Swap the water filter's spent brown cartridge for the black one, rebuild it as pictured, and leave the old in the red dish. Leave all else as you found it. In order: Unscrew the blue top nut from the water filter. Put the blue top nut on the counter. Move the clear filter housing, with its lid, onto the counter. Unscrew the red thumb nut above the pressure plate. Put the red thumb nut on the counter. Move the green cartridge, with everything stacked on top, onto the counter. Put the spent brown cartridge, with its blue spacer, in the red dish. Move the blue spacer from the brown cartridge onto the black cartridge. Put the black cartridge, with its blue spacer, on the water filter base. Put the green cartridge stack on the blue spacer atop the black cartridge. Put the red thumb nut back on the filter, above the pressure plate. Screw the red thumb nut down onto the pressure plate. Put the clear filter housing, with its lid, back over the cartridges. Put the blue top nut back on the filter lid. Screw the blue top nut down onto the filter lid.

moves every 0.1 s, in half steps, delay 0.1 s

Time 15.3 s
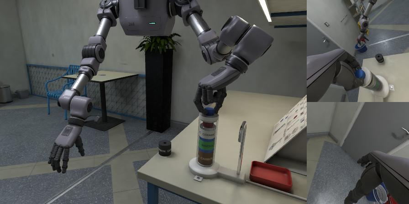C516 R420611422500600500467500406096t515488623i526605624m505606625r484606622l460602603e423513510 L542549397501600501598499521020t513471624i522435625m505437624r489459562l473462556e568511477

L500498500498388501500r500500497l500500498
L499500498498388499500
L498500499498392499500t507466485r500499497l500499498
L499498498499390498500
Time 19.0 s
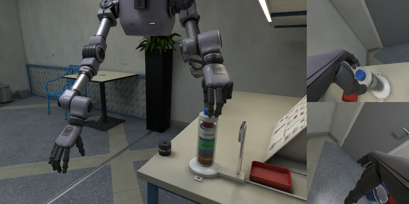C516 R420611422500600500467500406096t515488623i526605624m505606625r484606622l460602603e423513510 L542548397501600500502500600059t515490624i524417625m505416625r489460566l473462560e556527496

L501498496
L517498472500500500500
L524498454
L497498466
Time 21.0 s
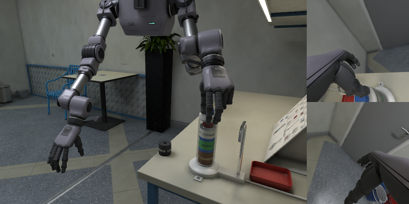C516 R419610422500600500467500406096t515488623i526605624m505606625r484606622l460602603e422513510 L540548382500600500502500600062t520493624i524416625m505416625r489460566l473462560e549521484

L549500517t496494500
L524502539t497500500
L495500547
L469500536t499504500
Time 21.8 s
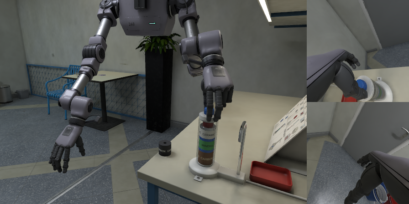C516 R419611423500600500467500406096t515488623i526605624m505606625r484606622l460602603e423513510 L537549387500600501502499600069t517500624i524416625m505416625r489460566l473462560e549524488

L532494451t502489500
L550498486t498491500
L549500517t496494500
L522502540t496498500
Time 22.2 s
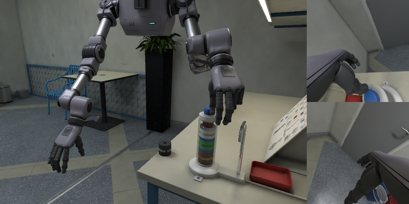C516 R420611422500600500467500406096t515488623i526605624m505606625r484606622l460602603e422513510 L545548382500600500502500600057t518488624i524416625m505416625r489460566l473462560e552521484

L495502547t497501500
L468502534t499504500
L450502514t501507500
L450502483t506506500
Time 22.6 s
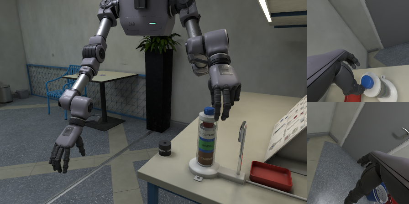C516 R420611422500600500467500406096t515488623i526605624m505606625r484606622l460602603e423512510 L542548391501600500502500600063t508494624i524416625m505416625r489460566l473462560e554525491

L462498455t509499501
L497494445t509491501
L527492449t502488500
L532496472t498489500
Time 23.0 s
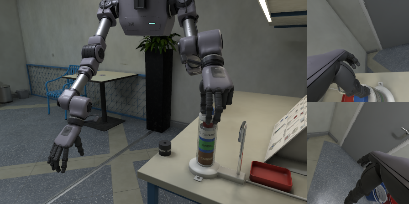C516 R419610422500600500467500406096t515488623i526605624m505606625r484606622l460602603e422513510 L540548382500600500502500600061t520492624i524416625m505416625r489460566l473462560e549521484

Lt497496500
Lt497500500
Lt497502500
L499500498
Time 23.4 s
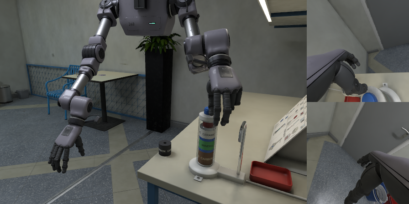C516 R419611422500600500467500406096t515488623i526605624m505606625r484606622l460602603e423513510 L542548381500600500502500600058t516489624i524416625m505416625r489460566l473462560e550521483

Lt499502500
L510500506
L530500518
L532500533
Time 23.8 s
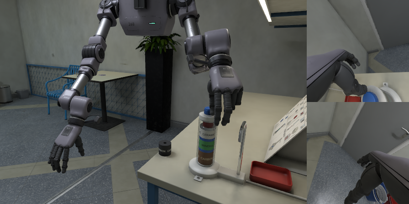C516 R419611422500600500467500406096t515488623i526605624m505606625r484606622l460602603e422513510 L544548382500600500502500600059t515490624i524416625m505416625r489460566l473462560e553521484

L511500547
L481500545
L457502525
L451502495t504501500
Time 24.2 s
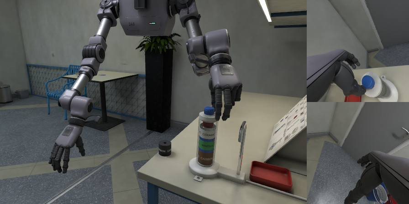C516 R420611422500600500467500406096t515488623i526605624m505606625r484606622l460602603e423512510 L543548391501600500502500600062t510493624i524416625m505416625r489460566l473462560e555525491

L455498465t506498500
L481496449t507492501
L518494447t503488500
L545496468t499490500
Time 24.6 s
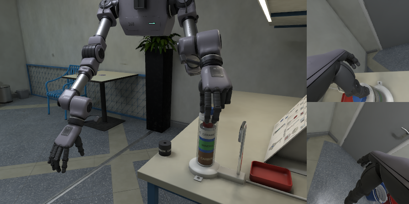C516 R419611422500600500467500406096t515488623i526605624m505606625r484606622l460602603e422513510 L537548384500600500502500600064t519495624i524416625m505416625r489460566l473462560e548523486

L553500504t497494500
L533502530t497500500
L509500545t498502500
L480500541t499504500
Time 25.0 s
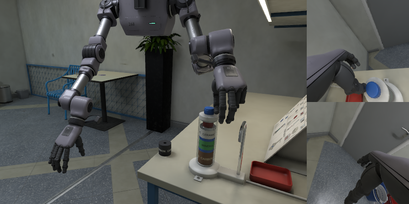C516 R420611422500600500467500406096t515488623i526605624m505606625r484606622l460602603e423513510 L546548387500600500502500600055t514486624i524416625m505416625r489460566l473462560e557523489

L457502525t501506500
L448502498
L453500467t507501501
L481496449t508494501
